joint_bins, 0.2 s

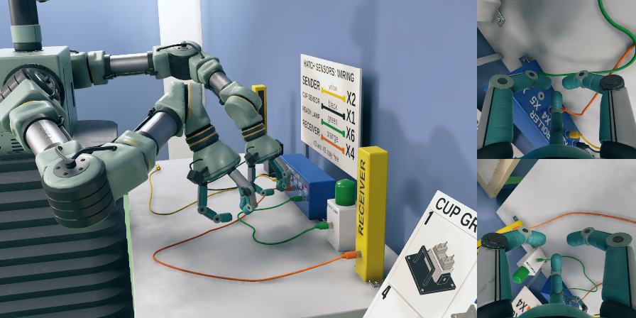R joints 41 69 -31 131 105 -128 -27, 436 -413 141, 39 -19 -90, -40 84 -35, 34, tips 0 -25 133, 21 12 132, -21 12 133. L joints 95 0 -114 75 -111 60 -117, 595 -106 67, 32 -22 -92, -95 -2 -32, 19, tips 0 18 132, 15 -8 132, -15 -8 132. Torso joints 395. Base. Camera 242 -1378 530, 19 94 -27, 98 -20 -3

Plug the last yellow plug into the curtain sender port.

128 128 128 128 128 128 128 60 128 128 128 128 128 128 128 128 128 143 155 120 173 105 127 156 37 128 128 128 128 128 128 128 128 128 128 128 128 128
